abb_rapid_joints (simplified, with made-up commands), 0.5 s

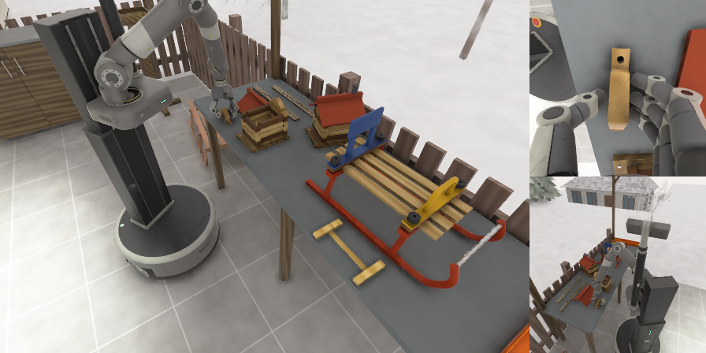R joints -42 51 34 117 -67 35 57, 211 437 31, 0 0 -100, 61 79 0, 34, tips 0 -30 176, 30 28 179, 0 28 178, -30 28 178. Torso joints 792. Base. Camera 1053 -654 867, -35 63 -69, 88 47 -2
MoveAbsJ [-41.6,50.8,33.5,117.1,-66.5,35.1,56.8], v10, fine, tool0;
g_MoveTo 34.2;
Set_thumb [0.0,-29.8,175.6];
Set_index [30.3,28.1,178.5];
Set_middle [0.0,27.7,178.3];
Set_ring [-30.3,27.8,178.1];
Set_torso [791.7];
Set_base [0.0,0.0,0.0];

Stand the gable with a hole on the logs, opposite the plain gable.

MoveAbsJ [-42.3,51.3,32.7,116.9,-67.2,34.2,58.0], v20, fine, tool0;
g_MoveTo 24.2;
Set_thumb [0.0,-22.5,175.6];
Set_index [30.3,20.1,178.5];
Set_middle [0.0,19.8,178.3];
Set_ring [-30.3,20.3,178.1];
